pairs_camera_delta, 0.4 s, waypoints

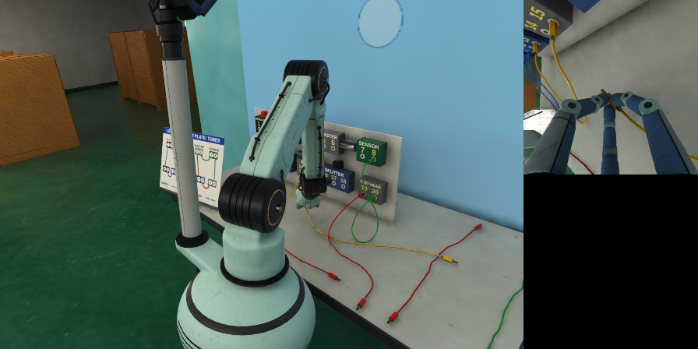R 172 113 1353, 1 34 94, 9 94 -34, 6, tips 0 -12 147, 10 3 145, -10 3 145. Base. Camera 738, -7 -91 -41

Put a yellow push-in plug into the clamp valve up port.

position x=-63 y=-132 z=+40 rotation rx=+4.3 ry=-0.9 rz=+5.8 grip=-6 thumb thumb_x=+0 thumb_y=+0 thumb_z=+0 index index_x=-10 index_y=-1 index_z=-5 middle middle_x=+10 middle_y=+0 middle_z=-5 | base forward=+0 left=+0 turn_left=+0.0
